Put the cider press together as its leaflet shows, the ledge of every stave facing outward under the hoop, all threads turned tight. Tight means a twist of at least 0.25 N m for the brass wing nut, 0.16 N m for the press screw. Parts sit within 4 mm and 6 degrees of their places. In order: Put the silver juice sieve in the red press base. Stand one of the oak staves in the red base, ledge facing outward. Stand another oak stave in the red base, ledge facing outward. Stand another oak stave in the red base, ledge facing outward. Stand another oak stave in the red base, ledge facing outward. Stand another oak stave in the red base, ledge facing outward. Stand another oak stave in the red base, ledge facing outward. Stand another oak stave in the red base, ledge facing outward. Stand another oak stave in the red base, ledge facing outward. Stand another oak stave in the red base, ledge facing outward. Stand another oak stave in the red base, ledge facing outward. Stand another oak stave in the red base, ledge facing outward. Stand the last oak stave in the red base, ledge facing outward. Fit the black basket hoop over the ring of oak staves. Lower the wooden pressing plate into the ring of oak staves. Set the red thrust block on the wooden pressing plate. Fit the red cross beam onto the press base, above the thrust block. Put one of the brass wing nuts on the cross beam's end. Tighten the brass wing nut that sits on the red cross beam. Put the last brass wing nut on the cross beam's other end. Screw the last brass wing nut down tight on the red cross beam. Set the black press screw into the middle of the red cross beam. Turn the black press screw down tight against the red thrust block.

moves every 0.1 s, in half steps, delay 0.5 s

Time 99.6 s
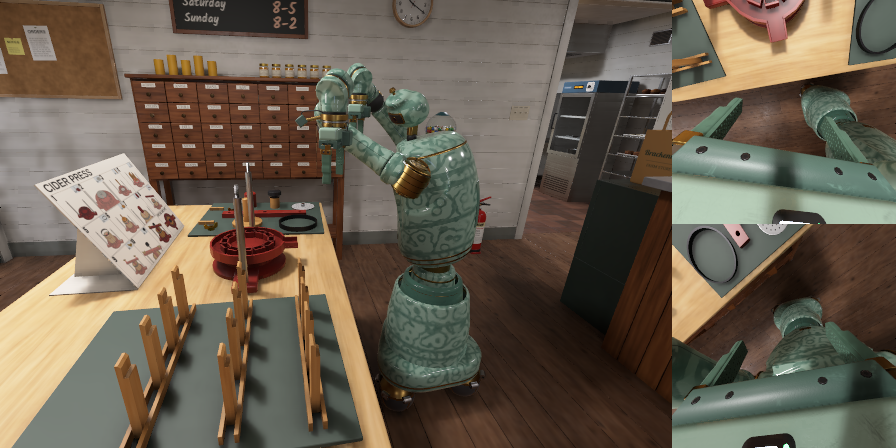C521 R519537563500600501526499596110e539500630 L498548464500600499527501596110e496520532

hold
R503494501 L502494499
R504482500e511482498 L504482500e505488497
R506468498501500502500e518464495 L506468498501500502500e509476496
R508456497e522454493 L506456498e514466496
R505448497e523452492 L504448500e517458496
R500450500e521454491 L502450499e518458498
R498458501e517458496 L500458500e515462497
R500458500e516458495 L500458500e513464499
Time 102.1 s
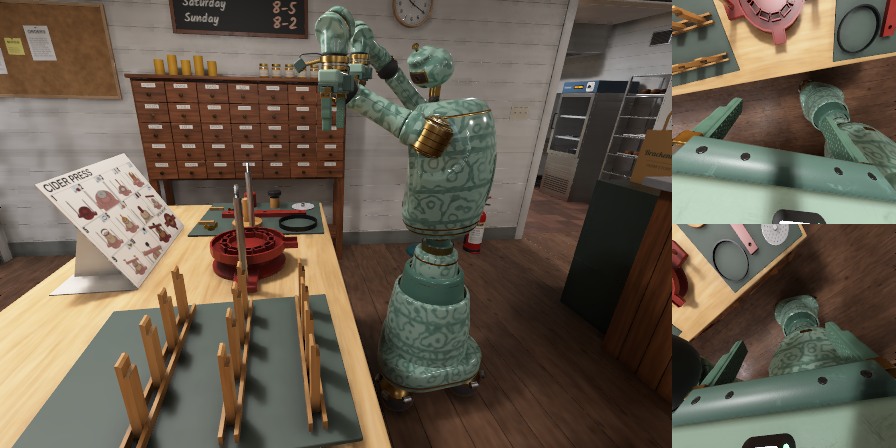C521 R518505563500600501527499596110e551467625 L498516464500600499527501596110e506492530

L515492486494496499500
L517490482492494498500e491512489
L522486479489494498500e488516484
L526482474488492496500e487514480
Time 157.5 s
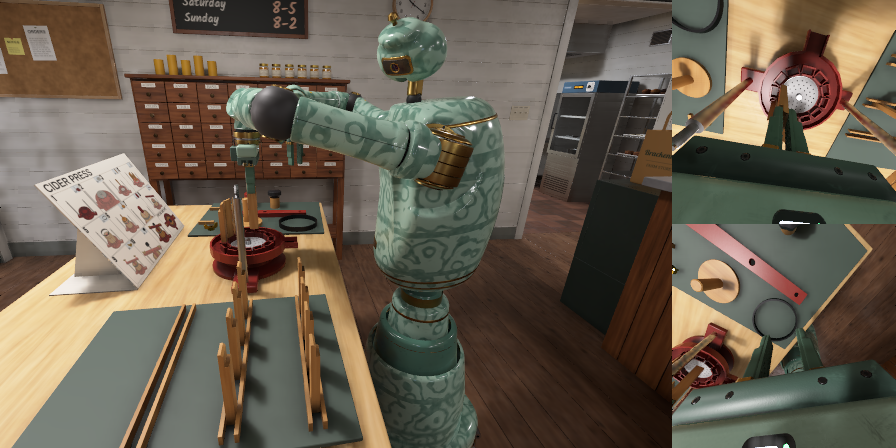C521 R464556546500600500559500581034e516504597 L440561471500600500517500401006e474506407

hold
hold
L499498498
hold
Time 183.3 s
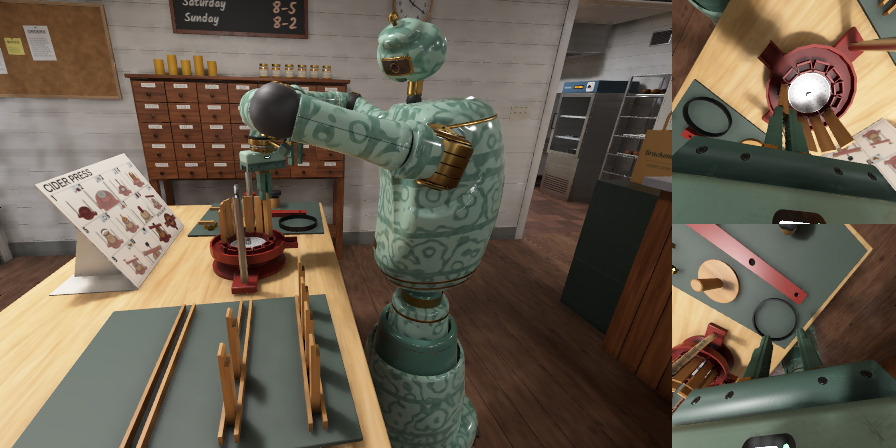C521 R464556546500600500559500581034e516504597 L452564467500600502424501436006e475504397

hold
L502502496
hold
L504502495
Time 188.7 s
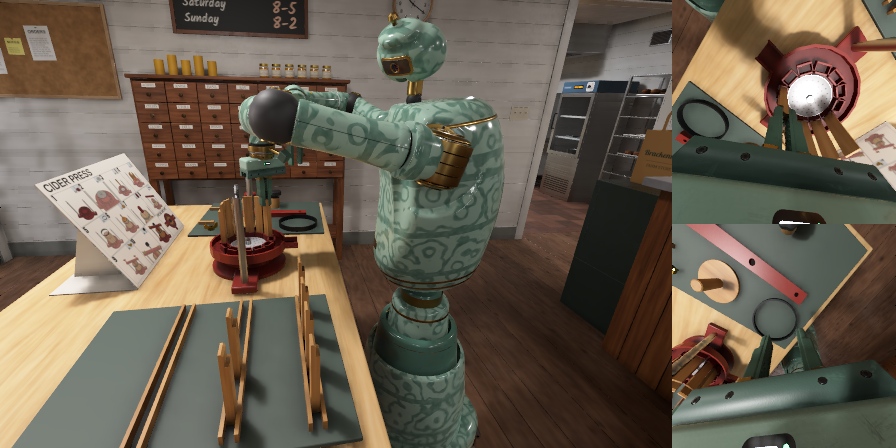C521 R464556546500600500559500581034e516504597 L452568467501600501424501436020e474507397

L507442474500504500500
L519458433500510500500
L528478399500514500500
L530496383500516500500
L529504379500516500500
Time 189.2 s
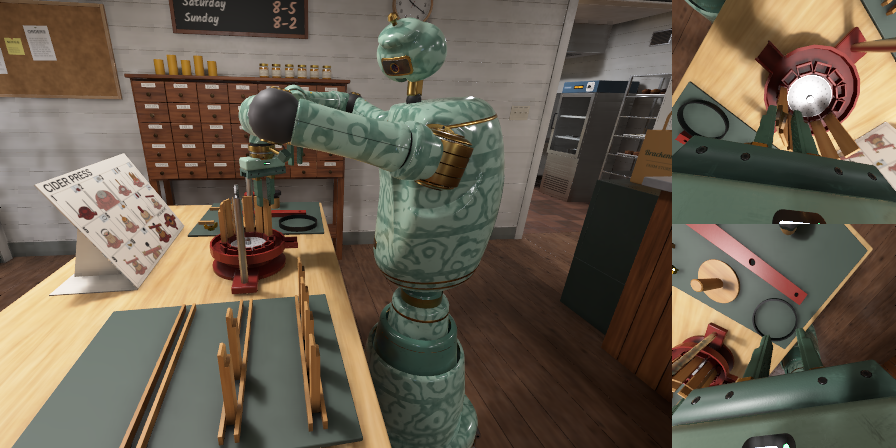C521 R464556546500600500559500581034e516504597 L452565466501600501424501436022e475504397

L528506377497516499500
L524508378497516499504
L517510375499516498500
L507510374499518498500
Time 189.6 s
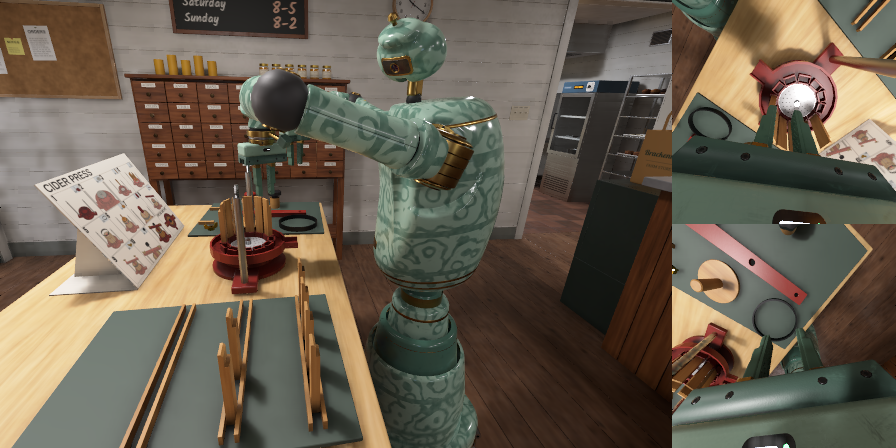C521 R464556546500600500559500581034e516504597 L457558447500600501418501443022e482500378

L503510375497518499500
L501510376497516499500
L498510375497516499500
L497510373497516499500
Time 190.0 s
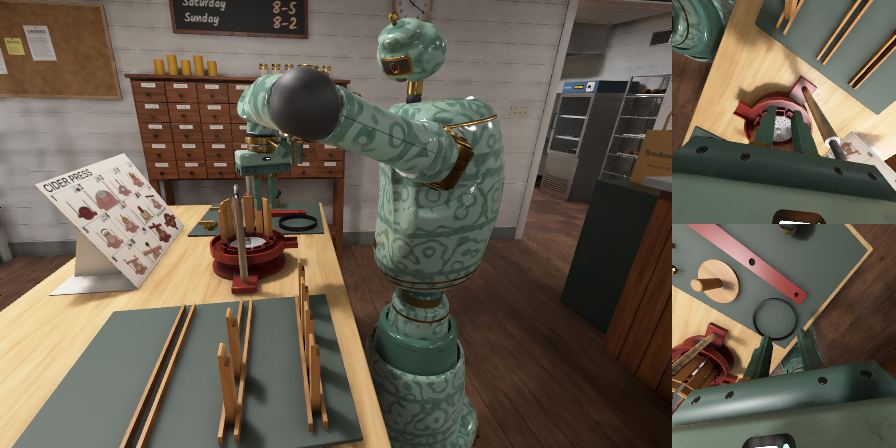C521 R464556546500600499559500581034e516504597 L461559423499600501412500452026e497502355

L497510373497516499500
L497512373497516499500
L497514373497516499500
L498524397497514499500
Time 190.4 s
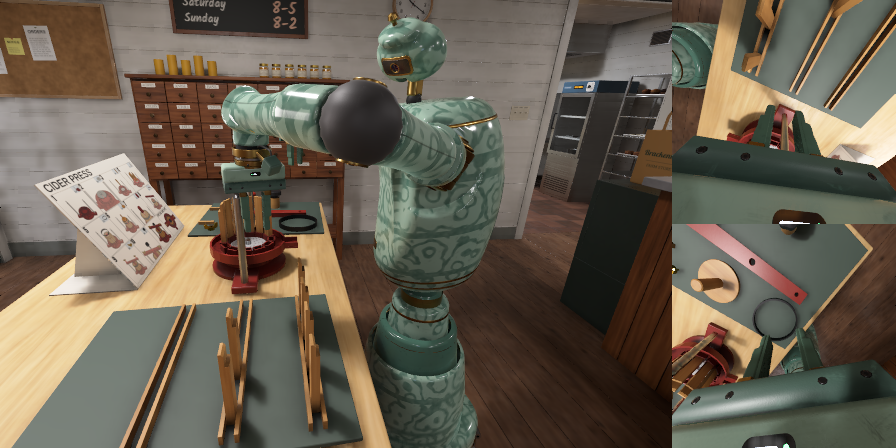C521 R464556546500600499559500581034e516504597 L461561392500600501406500465026e513508341

L500542433497508499500
L500542467497504499500
L500520488
L501504497
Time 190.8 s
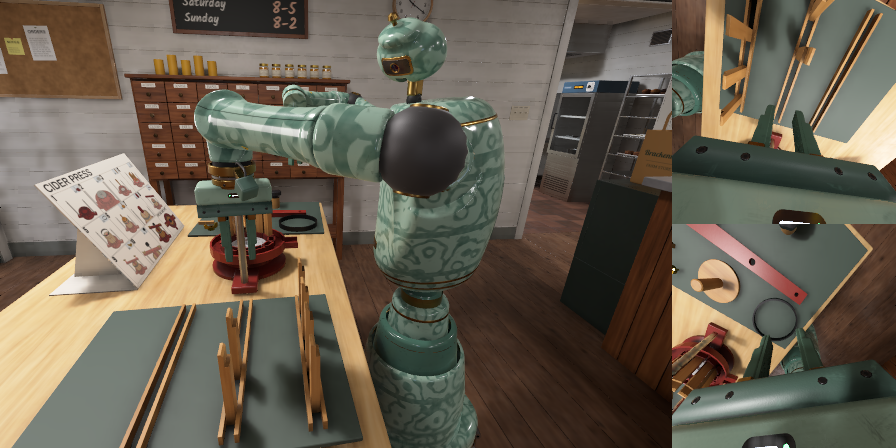C521 R464556546500600500559500581034e516504597 L460564368500600501403500476026e526514335

hold
hold
L502520499
L502538499
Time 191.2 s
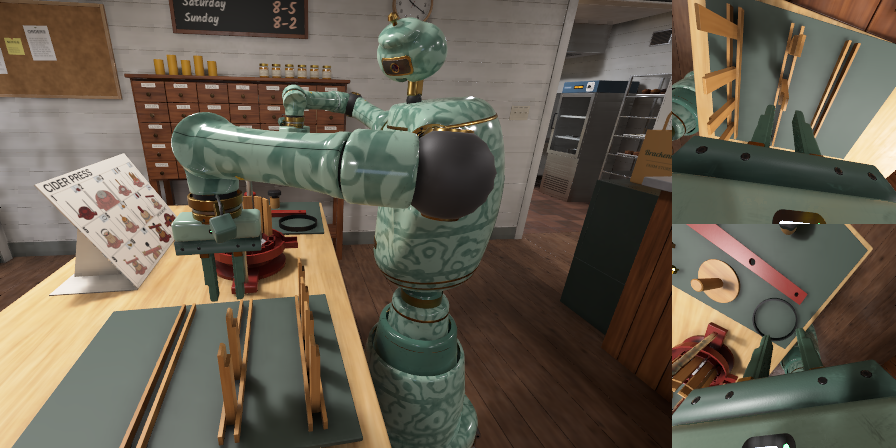C521 R464556546500600500559500581034e516504597 L460571356500600500402500481026e529517333

L500542500
L500536500501500502500
L501520502
L503506501
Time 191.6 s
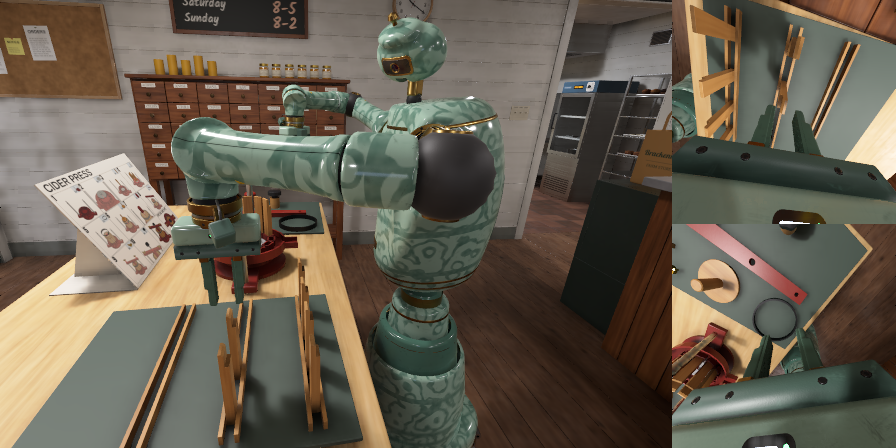C521 R464556546500600500559500581034e516504597 L460574355500600500402500481026e529517333

hold
L500498500500500500474
hold
hold
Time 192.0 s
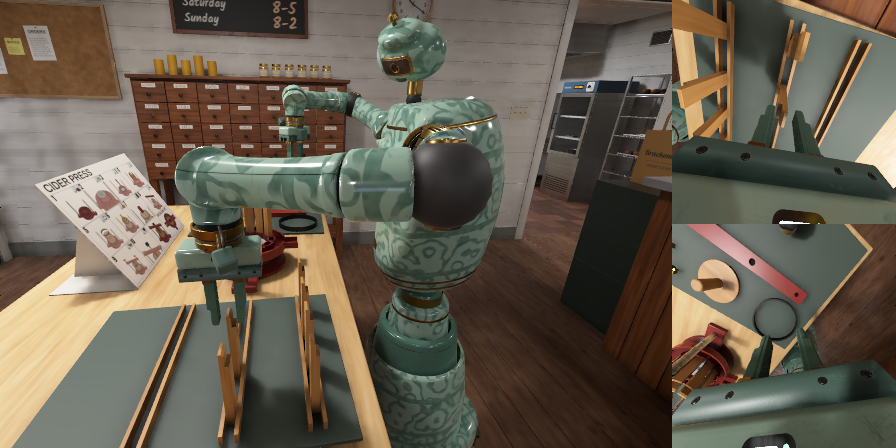C521 R464556546500600500559500581034e516504597 L460581356500600500402500481026e529519333

hold
hold
hold
L500466500e503486501
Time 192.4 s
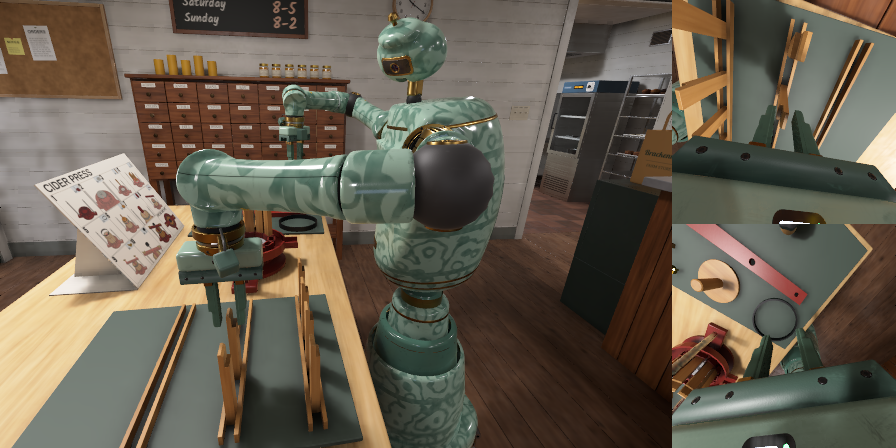C521 R464556546500600500559500581034e516504597 L460581356500600500402500481006e529519333

Re502494499 L500432504e501478502
L502418529e492474505
L502422558e480470510
L500438588
L500460612
L501480623
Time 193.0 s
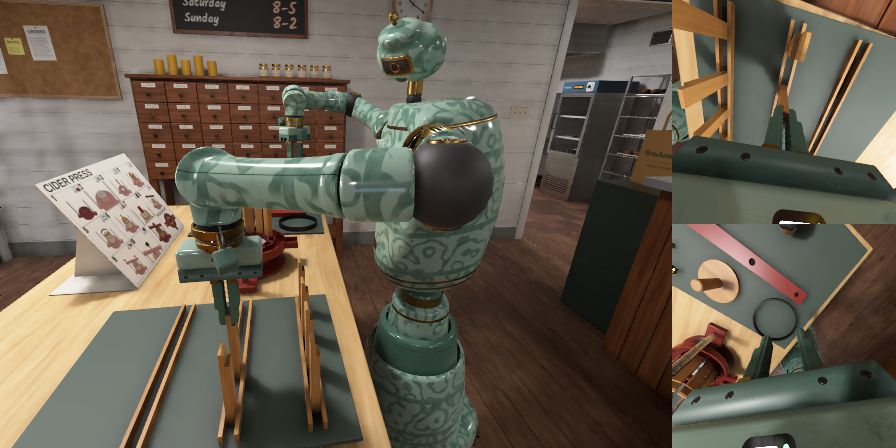C521 R464555546500600500559500581034e516503597 L459575356500600500402500481006e529516333

L500494626502502499500
L500500626
L500500626
L501500628e426478559
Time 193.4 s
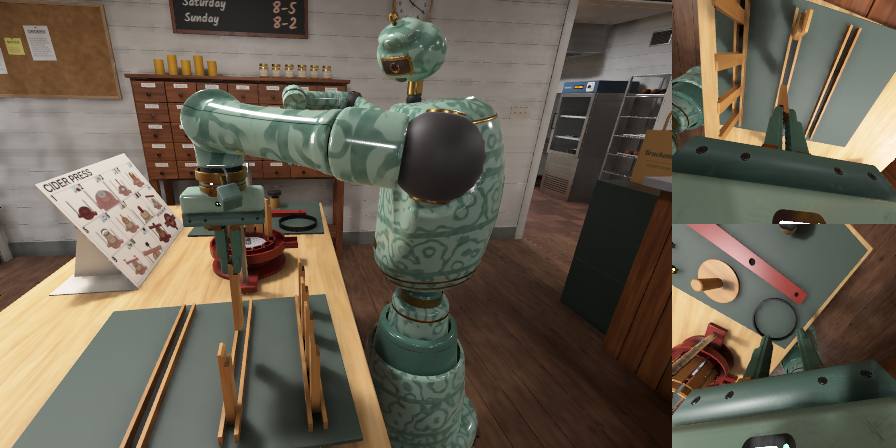C521 R464556546500600500559500581034e516503597 L460561371500600500402500481006e522510337

L501500628e427476568
L498500627503502501500
L494500627
L490502625
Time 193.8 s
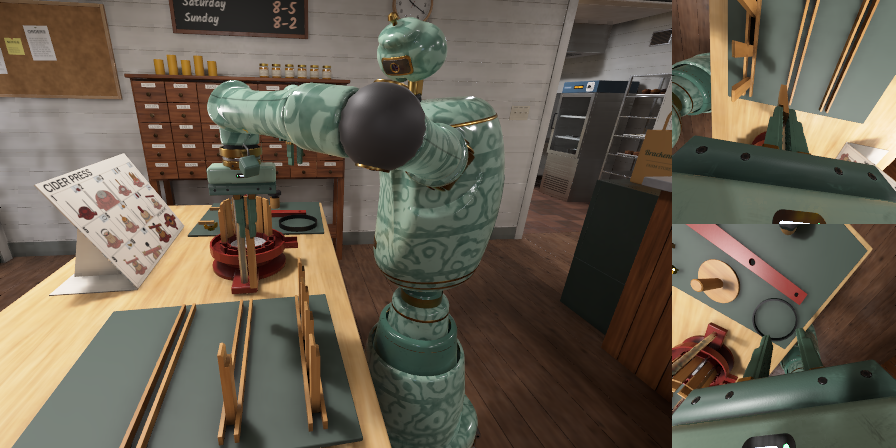C521 R464556546500600500559500581034e516503596 L460559398500600499402500482006e506504346

L486502623
L487504606
L490508585
L490510566
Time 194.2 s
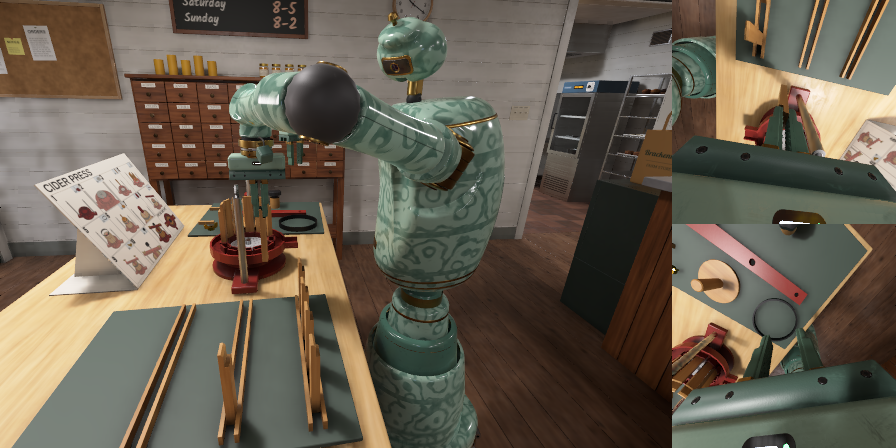C521 R464556546500600500559500581034e516503596 L460559426500600499402500483006e490500364

L490512551
L494508532
hold
hold
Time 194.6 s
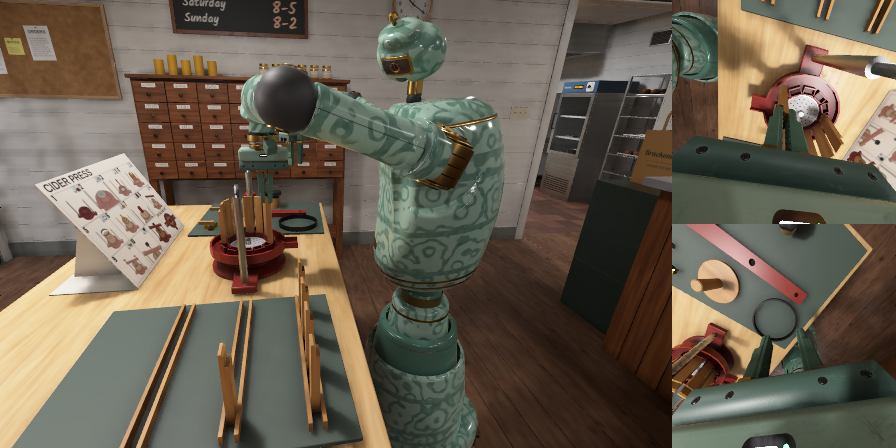C521 R464556546500600500559500581034e516503596 L457560450501600500401501483006e480500384

hold
hold
L500502500
L500506500
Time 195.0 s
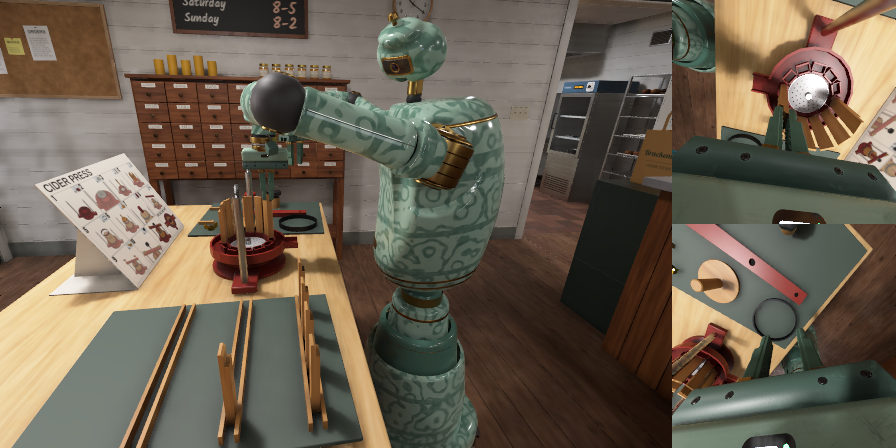C521 R464556546500600500559500581034e516503597 L455562460500600500401500483006e477501390

L499508498
L500508500
L502508499
L502508499
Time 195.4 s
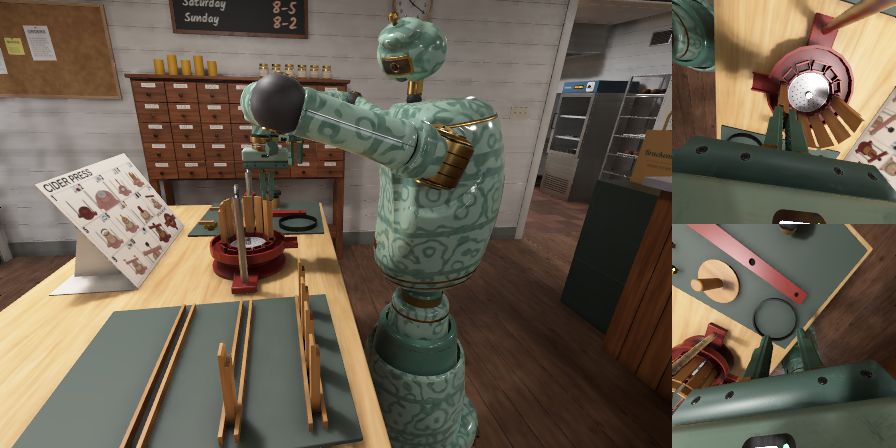C521 R464556546500600500559500581034e516503597 L455562460500600501401500483006e477501390

L502510499
L502510499
L500508500
L500508500
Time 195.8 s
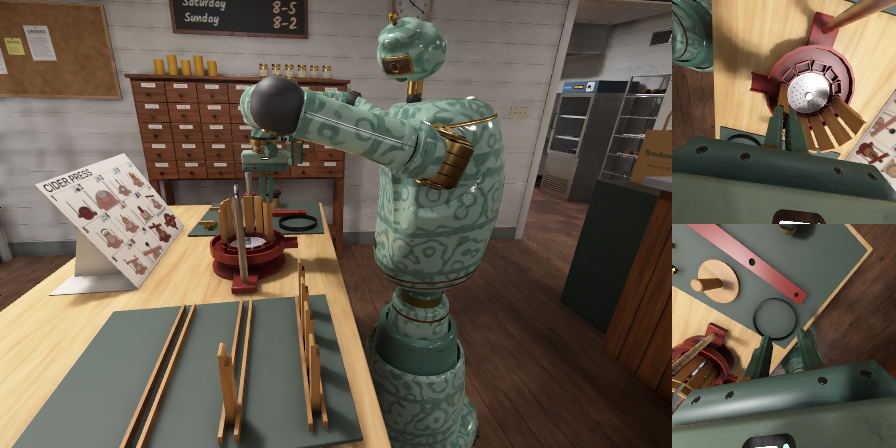C521 R464556546500600500559500581034e516503597 L455564460500600500401500483006e477503390

L502510499
L502510499
hold
hold
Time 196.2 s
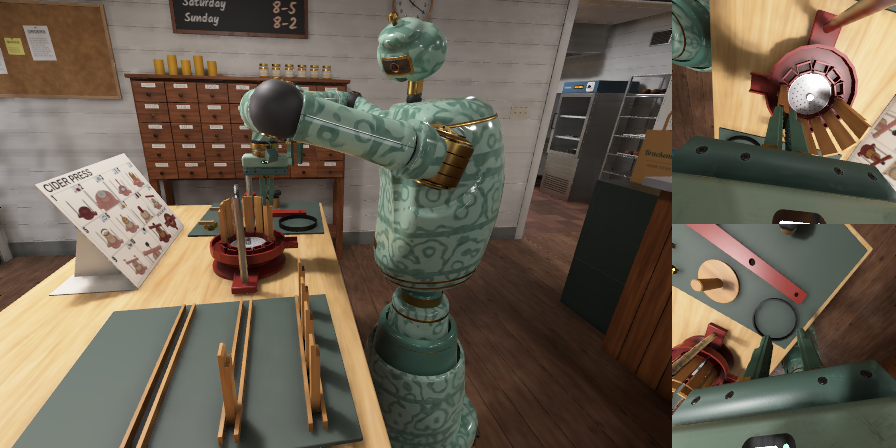C521 R464556546500600500559500581034e516503597 L455566460500600501401500483006e477504390

hold
L502500499500500500516
hold
hold
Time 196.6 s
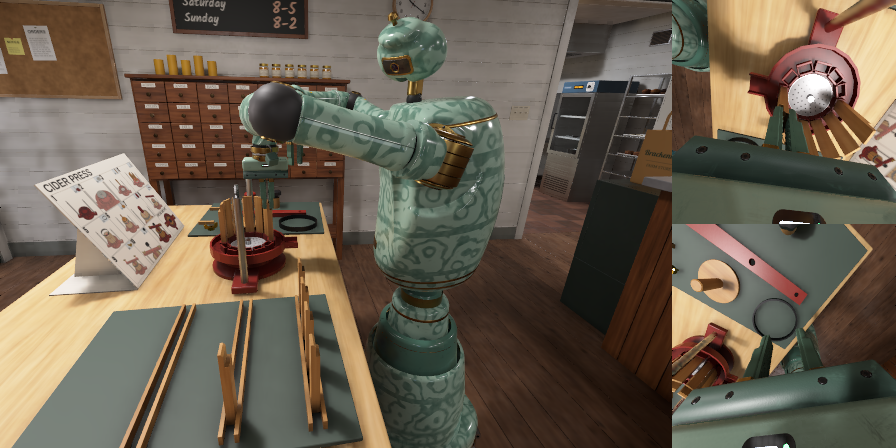C521 R464556546500600500559500581034e516503597 L455568460500600501401500483006e476505390

hold
L500480500
L501450497
L507442474500482500500
L516458435500452500500
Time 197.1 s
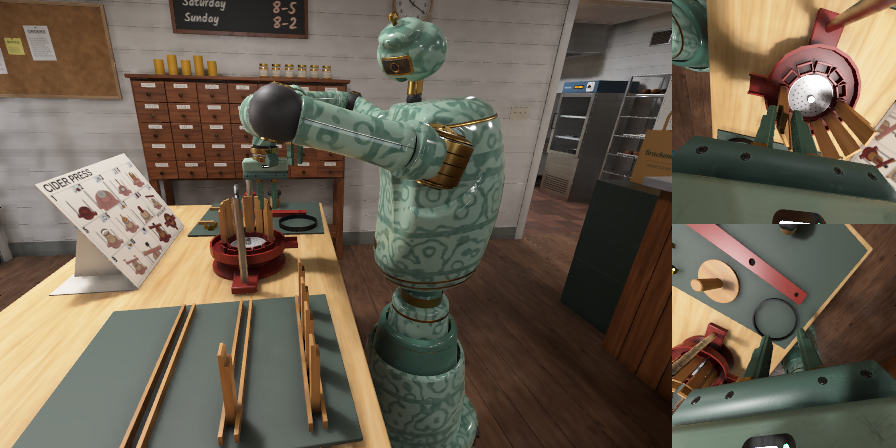C521 R464556546500600500559500581034e516503597 L455568459500600501401500483022e476505390

L520480402500428500500
L524498385500416500500
L524506378499410498500
L521506377499408498500
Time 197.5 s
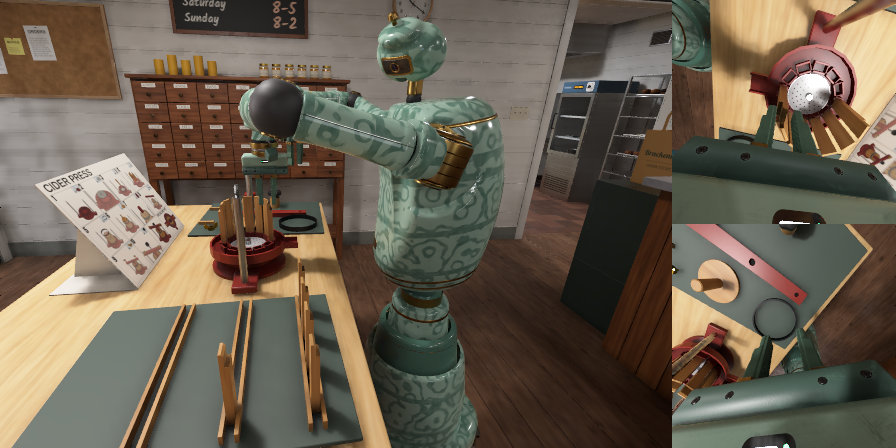C521 R464556546500600500559500581034e516503597 L455561459500600501402500481022e478500388

L515508376499406498504
L510508375497408499500
L508508376497408499500
L507508374499408498500
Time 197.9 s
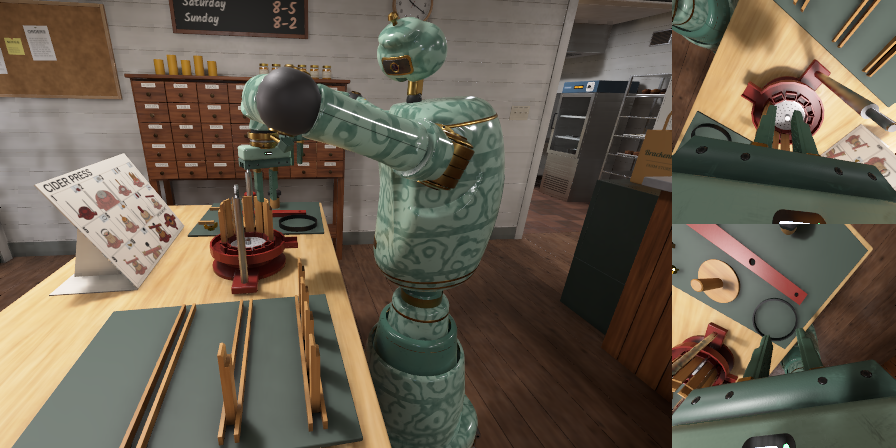C521 R464556546500600500559500581034e516503597 L460558433499600501433501426022e488502366

L504508374499408498500
L504510374499408498500
L504510374497408499500
L503508375497408499500
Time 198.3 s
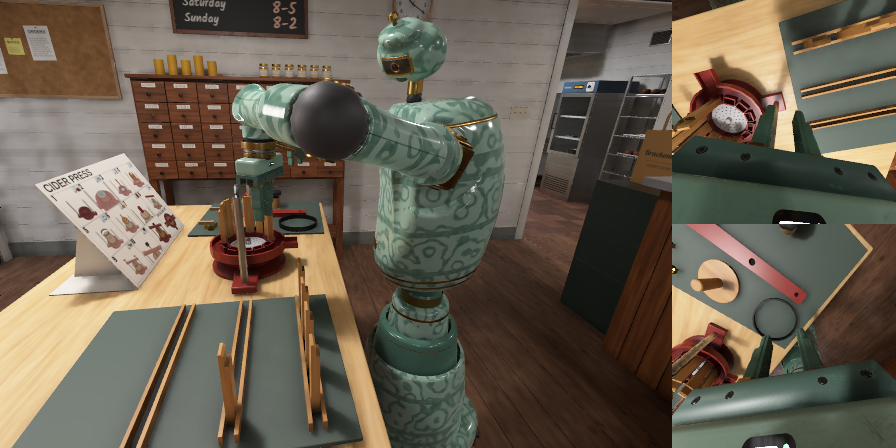C521 R464556546500600500559500581034e516503597 L462560410499600501488501401026e505508347

L503508375497408499500
L504508374499408498500
L504508374499408498500
L504510376497410499500
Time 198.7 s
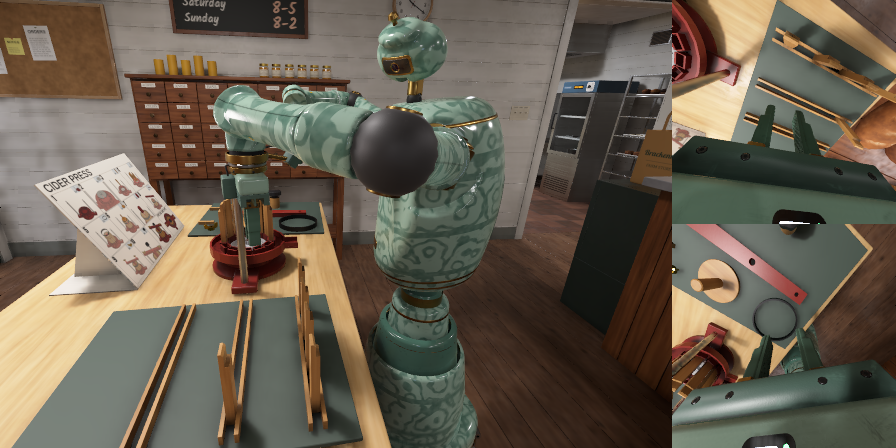C521 R464556546500600500559500581034e516503597 L463562382499600502555502416026e522515336

L503524398497426499500
L502542437497454499500
L500540471497478499500
L501520490
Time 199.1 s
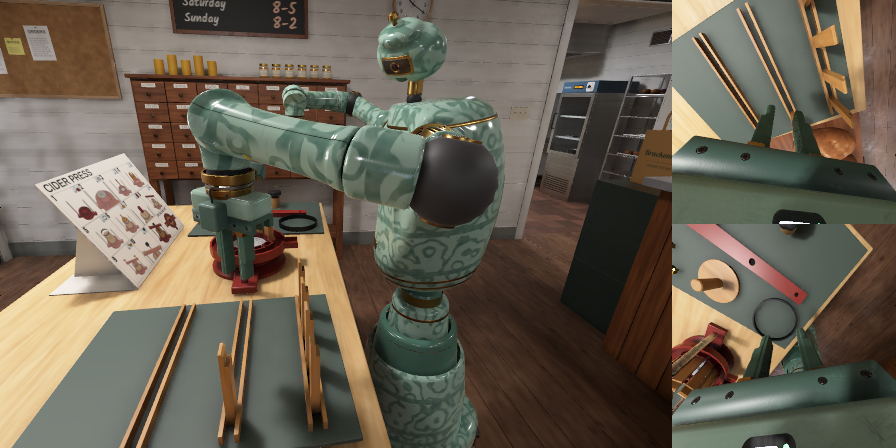C521 R464556546500600500559500581034e516503597 L463563351500600502598501480026e533520332

hold
hold
hold
L500520500
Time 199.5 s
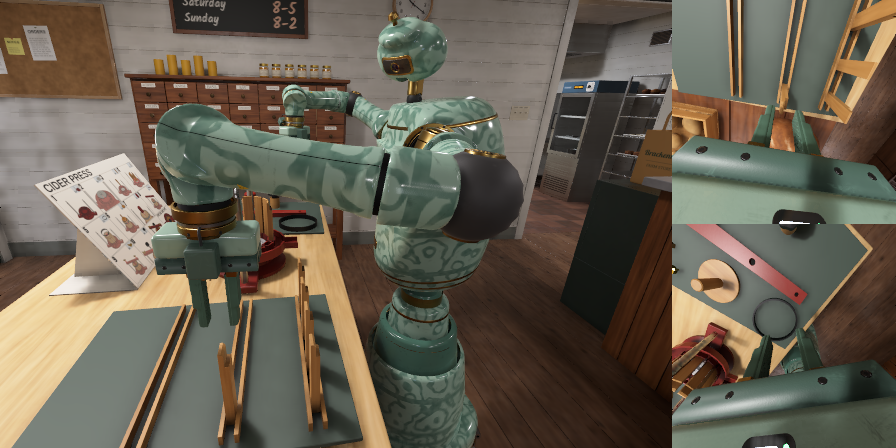C521 R464556546500600500559500581034e516503597 L464570336500600501598500517026e536522331

L501538502
L503542501
L503536501
L500522500
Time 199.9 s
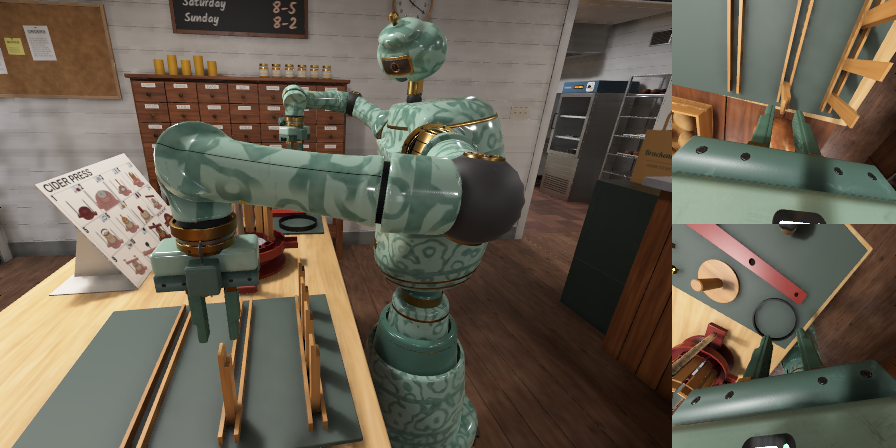C521 R464556546500600500559500581034e516503597 L464571336500600500598500519026e536522331

L500506500
hold
L502498499501500502474
hold
